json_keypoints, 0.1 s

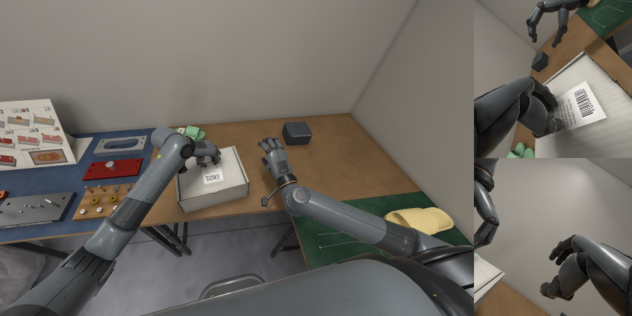R 521 -203 1002, 88 8 -47, 46 4 88, 49, tips 17 14 123, 27 80 124, 6 80 124, -16 80 121. L 561 4 940, 16 0 -99, -28 96 -5, 24, tips 17 -26 123, 25 -67 125, 6 -67 124, -14 -67 121. Base. Head -12 50. Camera 124 -17 1476, 63 -13 -77, -21 -98 0
{"right": {"points": [414.8, -212.1, 1058.1, 504.4, -204.4, 971.4, 536.6, -201.3, 1032.8], "thumb": [17.2, 13.8, 123.2], "index": [26.5, 79.7, 124.3], "middle": [5.6, 79.7, 124.3], "ring": [-15.6, 80.1, 120.8]}, "left": {"points": [541.6, 4.1, 1058.9, 554.8, 25.1, 939.4, 566.9, -17.0, 941.4], "thumb": [16.8, -26.4, 123.0], "index": [25.3, -66.7, 124.7], "middle": [5.6, -66.8, 124.3], "ring": [-14.4, -67.1, 120.8]}, "base": [0.0, 0.0, 0.000], "head": [-0.209, 0.874]}

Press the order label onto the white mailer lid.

{"right": {"points": [415.9, -212.0, 1057.8, 505.4, -204.8, 970.9, 537.8, -201.7, 1032.6], "thumb": [17.3, 13.5, 123.2], "index": [26.1, 79.9, 124.3], "middle": [5.6, 79.8, 124.2], "ring": [-15.1, 80.4, 120.8]}, "left": {"points": [541.4, 6.8, 1049.6, 555.2, 21.8, 930.2, 564.3, -9.4, 931.8], "thumb": [17.9, -35.4, 121.0], "index": [25.3, -60.7, 122.7], "middle": [5.6, -63.7, 123.3], "ring": [-14.8, -67.0, 120.8]}, "base": [-0.1, 0.0, 0.000], "head": [-0.207, 0.872]}
